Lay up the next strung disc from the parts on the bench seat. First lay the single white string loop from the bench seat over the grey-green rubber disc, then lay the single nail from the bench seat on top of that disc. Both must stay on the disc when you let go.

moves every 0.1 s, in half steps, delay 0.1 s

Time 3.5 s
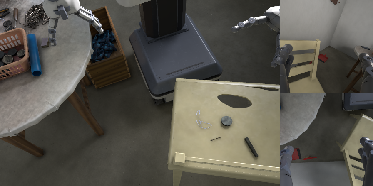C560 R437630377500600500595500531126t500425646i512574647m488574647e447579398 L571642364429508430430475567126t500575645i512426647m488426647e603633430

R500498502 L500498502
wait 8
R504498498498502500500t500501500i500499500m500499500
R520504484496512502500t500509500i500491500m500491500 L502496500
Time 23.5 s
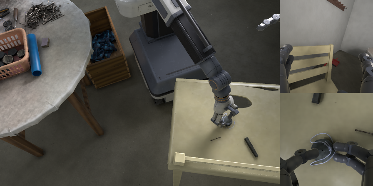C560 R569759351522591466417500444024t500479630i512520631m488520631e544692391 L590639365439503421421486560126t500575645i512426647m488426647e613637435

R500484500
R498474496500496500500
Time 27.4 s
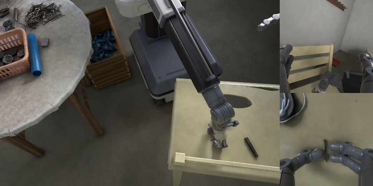C560 R556765332505599490529489405007t500488628i512511631m488511630e543694360 L590639365439503421421486560126t500575645i512426647m488426647e613637435

Rt500502502i500495500m500495500
Rt500502502i500495500m500495500
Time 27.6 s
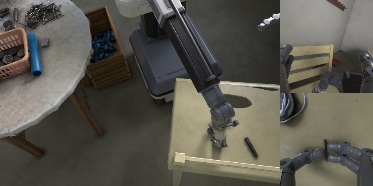C560 R556765332505599490529489405002t500489628i512508631m488508630e543694360 L590639365439503421421486560126t500575645i512426647m488426647e613637435

Rt500502502i500496500
Rt500503501m500497500
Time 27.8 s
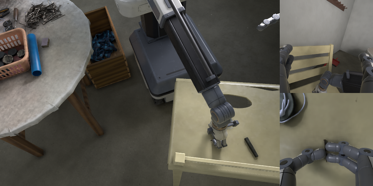C560 R556765332505599490529489405000t500491628i512506631m488506630e543694360 L590639365439503421421486560126t500575645i512426647m488426647e613637435

R498504500t500499501i500499500m500500499
Rt500500499i500498498m500498498
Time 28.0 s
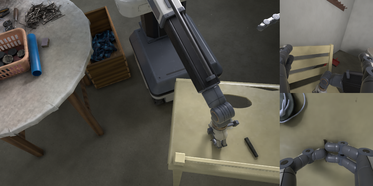C560 R556764332505599490529489405000t500491629i512506631m488506631e543694360 L590639365439503421421486560126t500575645i512426647m488426647e613637435

Rt500501499m500498499
R498500500i500498499
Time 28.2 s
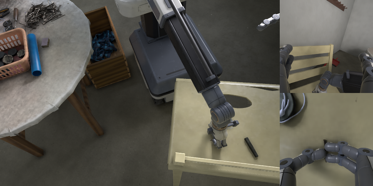C560 R556765332505599490529489405000t500490628i512505630m488505630e543694360 L590639365439503421421486560126t500575645i512426647m488426647e613637435

R498492500
R498484500
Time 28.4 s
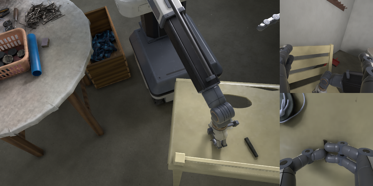C560 R556764332505599490529489405000t500490628i512505630m488505630e543694360 L590639365439503421421486560126t500575645i512426647m488426647e613637435

R498478500
R502470504t500503499
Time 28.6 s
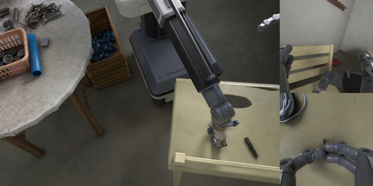C560 R555763332505599490529489405000t500490629i512504630m488505630e543692360 L590639365439503421421486560126t500575645i512426647m488426647e613637435

R506464508502500500500
R514458524504500502500
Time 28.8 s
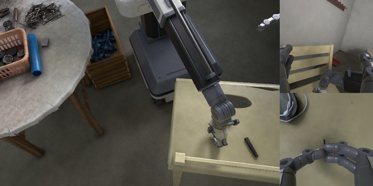C560 R556759333505599490529489405000t500491629i512505630m488505630e543689360 L590639365439503421421486560126t500575645i512426647m488426647e613637435

R526456542506500502500i500498499m500498499
R537462560506498504500t500503498
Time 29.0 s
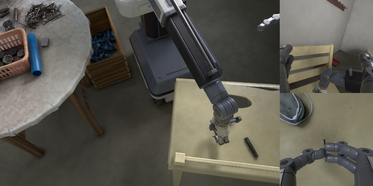C560 R558755336504600492529491405000t500491629i512505630m488505630e545686363 L590639365439503421421486560126t500575645i512426647m488426647e613637435

R543472568506500504500
R541486568506500502500
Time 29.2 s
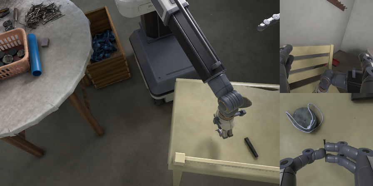C560 R563752343503600494529494405000t500491629i512505630m488505630e550683368 L590639365439503421421486560126t500575645i512426647m488426647e613637435

R535498556506500502500
R524504538
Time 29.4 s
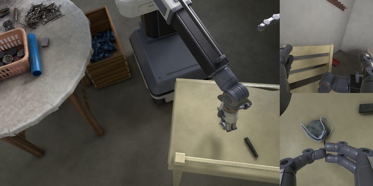C560 R567752349502600496529496404000t500491629i512505630m488505630e553683372 L590639365439503421421486560126t500575645i512426647m488426647e613637435

hold
hold
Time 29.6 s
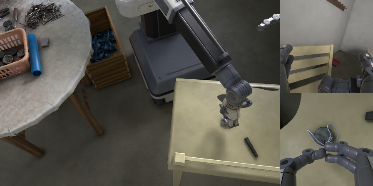C560 R568753351502600497529497404000t500491629i512505630m488505630e555683374 L590639365439503421421486560126t500575645i512426647m488426647e613637435

hold
R506512504
R512524506
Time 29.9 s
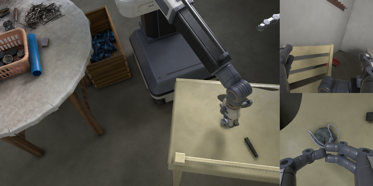C560 R568753351502600497529497404000t500491629i512505630m488505630e555684374 L590639365439503421421486560126t500575645i512426647m488426647e613637435

R514532506
R508528504
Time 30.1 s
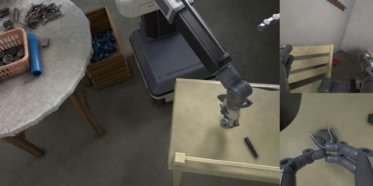C560 R570756352502600497529497404000t500491629i512505630m488505630e556687374 L590639365439503421421486560126t500575645i512426647m488426647e613637435

R504524502
R502518502
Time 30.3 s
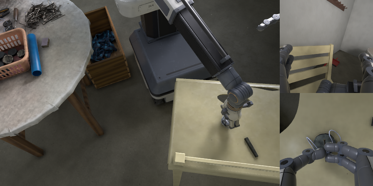C560 R570759352502600497529497404000t500491629i512505630m488505630e557688374 L590639365439503421421486560126t500575645i512426647m488426647e613637435

R500510502
hold
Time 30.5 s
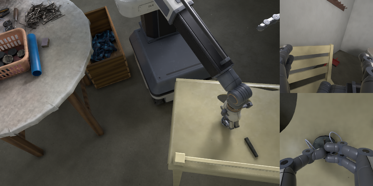C560 R571761352502600497529497404000t500491629i512505630m488505630e557691374 L590639365439503421421486560126t500575645i512426647m488426647e613637435

hold
Rt500502499i500497499
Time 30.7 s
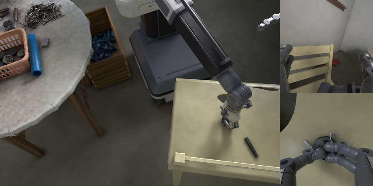C560 R571761352502600497529497404000t500491629i512505630m488505630e557691374 L590639365439503421421486560126t500575645i512426647m488426647e613637435

Rt500501499i500500499m500500499
Rt500498500i500505500m500505500
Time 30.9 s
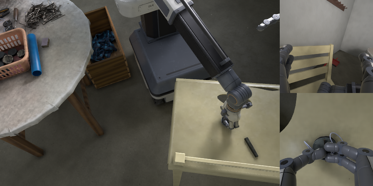C560 R571761352502600497529497404000t500491629i512505630m488505630e557691374 L590639365439503421421486560126t500575645i512426647m488426647e613637435

Rt500496500i500508500m500508500
Rt500495501m500508501
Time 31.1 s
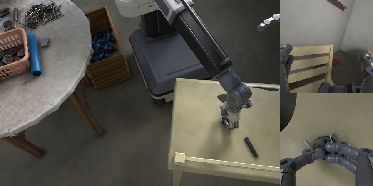C560 R571761352502600497529497404002t500489629i512508630m488508630e557691374 L590639365439503421421486560126t500575645i512426647m488426647e613637435

R500496500m500506501
Rm500505501
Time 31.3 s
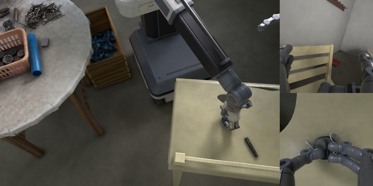C560 R571761352502600497529497404009t500486629i512512630m488512630e557691374 L590639365439503421421486560126t500575645i512426647m488426647e613637435

hold
Rm500501500
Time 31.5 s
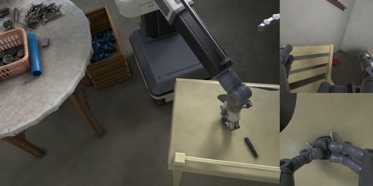C560 R571761352502600497529497404011t500486630i512512630m488514630e557690374 L590639365439503421421486560126t500575645i512426647m488426647e613637435

Rm500499500
hold
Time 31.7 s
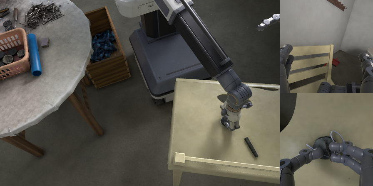C560 R571761352502600497529497404011t500486630i512512630m488515630e557690374 L590639365439503421421486560126t500575645i512426647m488426647e613637435

hold
Rm500499500
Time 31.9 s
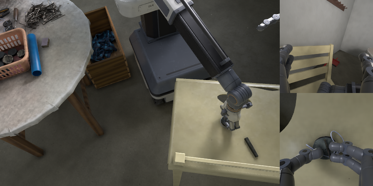C560 R571761352502600497529497404010t500486630i512512630m488513630e557690374 L590639365439503421421486560126t500575645i512426647m488426647e613637435

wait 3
R500496500
R500494500
R500492500
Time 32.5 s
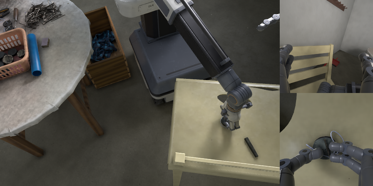C560 R571761352502600497529497404010t500486630i512512630m488513630e557690374 L590639365439503421421486560126t500575645i512426647m488426647e613637435

R498492502
R498490502
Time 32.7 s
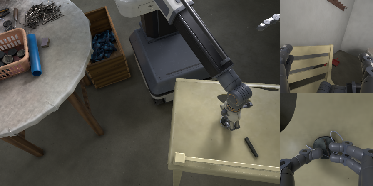C560 R571760352502600497529497404010t500486630i512512630m488513630e557690374 L590639365439503421421486560126t500575645i512426647m488426647e613637435

R500488500
R500486500
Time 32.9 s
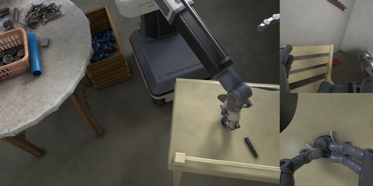C560 R571760352502600497529497404010t500486630i512512630m488513630e557689374 L590639365439503421421486560126t500575645i512426647m488426647e613637435

R500482500
R500480502
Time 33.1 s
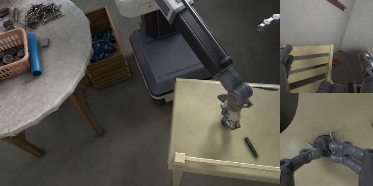C560 R571758352502600497529497404010t500486630i512512630m488513630e557688374 L590639365439503421421486560126t500575645i512426647m488426647e613637435

hold
hold
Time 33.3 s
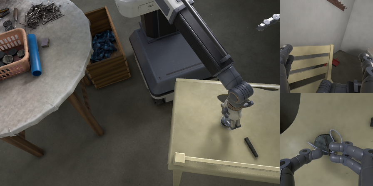C560 R571757352502600497529497404010t500486630i512512630m488513630e557687374 L590639365439503421421486560126t500575645i512426647m488426647e613637435

hold
R496474502496500498500t500496500i500505500m500504500
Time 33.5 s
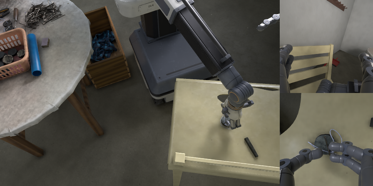C560 R571757352502600497529497404010t500486630i512512630m488513630e557687374 L590639365439503421421486560126t500575645i512426647m488426647e613637435

R494452506492500494500t500488500i500513500m500513500
R486438512482500488500t500481501i500521503m500520503
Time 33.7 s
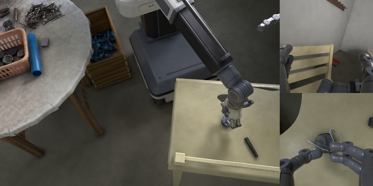C560 R570754352503600495529495405015t500483630i512515630m488515630e557685375 L590639365439503421421486560126t500575645i512426647m488426647e613637435

R480438518474500484500t500481508i500525514m500525514
R470438526468500480500t500481515i500520515m500520515
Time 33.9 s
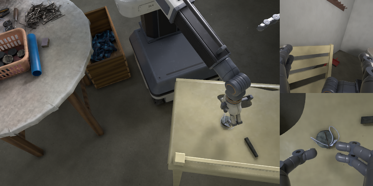C560 R569746354509599486529484406047t500468632i512532636m488532636e550678383 L590639365439503421421486560126t500575645i512426647m488426647e613637435

R462440532466500480500
R454448537466500480500i500504504m500504504
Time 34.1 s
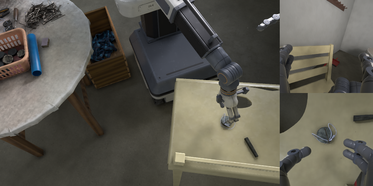C560 R565740357515595474527471408069t500457643i512544645m488544645e543674393 L590639365439503421421486560126t500575645i512426647m488426647e613637435

R452454539466500478500
R452464539468500480500
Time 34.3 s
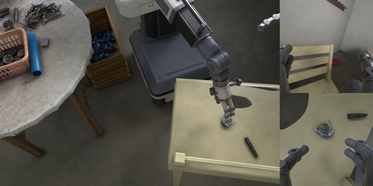C560 R561736360522590463525458412072t500455646i512545646m488545646e535672403 L590639365439503421421486560126t500575645i512426647m488426647e613637435

R456470537472500482500t500499500
R464478532476500486500
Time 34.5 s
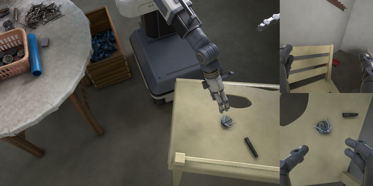C560 R556733364528585454522448417072t500455645i512545647m488545647e527671412 L590639365439503421421486560126t500575645i512426647m488426647e613637435

R470482524482500490500
R482490514490500494500
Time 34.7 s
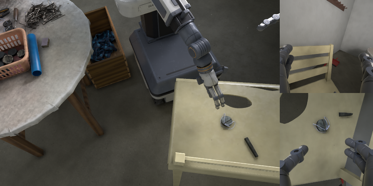C560 R553731367531580449519442421073t500454646i512545647m488544647e523671418 L590639365439503421421486560126t500575645i512426647m488426647e613637435

hold
hold
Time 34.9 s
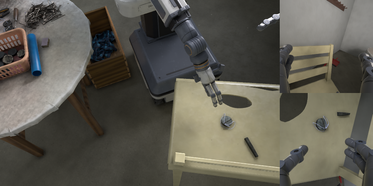C560 R553730367532579447519440422073t500454646i512545647m488544647e521671419 L590639365439503421421486560126t500575645i512426647m488426647e613637435

hold
R500498502
hold
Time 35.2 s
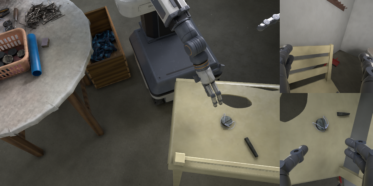C560 R553730367532579447519440422073t500454646i512545647m488544647e522671419 L590639365439503421421486560126t500575645i512426647m488426647e613637435

hold
R500500502
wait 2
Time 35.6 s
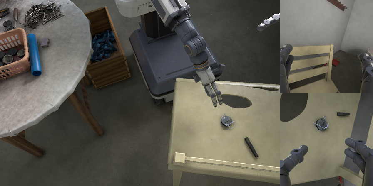C560 R553731367532579447519440422073t500454646i512545647m488544647e522671419 L590639365439503421421486560126t500575645i512426647m488426647e613637435

hold
hold
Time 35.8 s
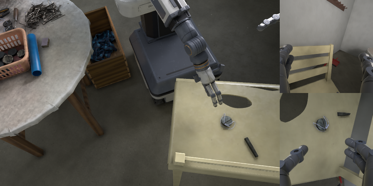C560 R553731367532579447519440422073t500454646i512545647m488544647e522671419 L590639365439503421421486560126t500575645i512426647m488426647e613637435

hold
hold
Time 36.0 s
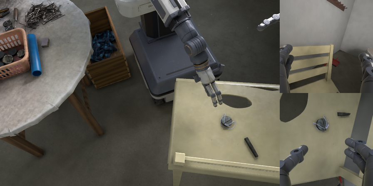C560 R553731367532579447519440422073t500454646i512545647m488544647e522671419 L590639365439503421421486560126t500575645i512426647m488426647e613637435

hold
hold
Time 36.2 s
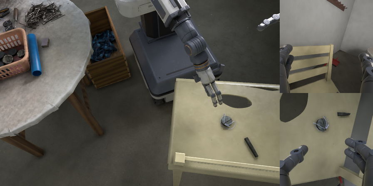C560 R553731367532579447519440422073t500454646i512545647m488544647e522671419 L590639365439503421421486560126t500575645i512426647m488426647e613637435

hold
hold
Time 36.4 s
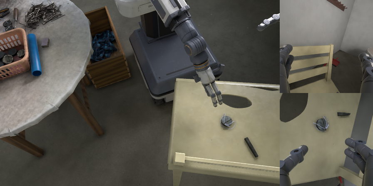C560 R553731367532579447519440422073t500454646i512545647m488544647e522671419 L590639365439503421421486560126t500575645i512426647m488426647e613637435

done
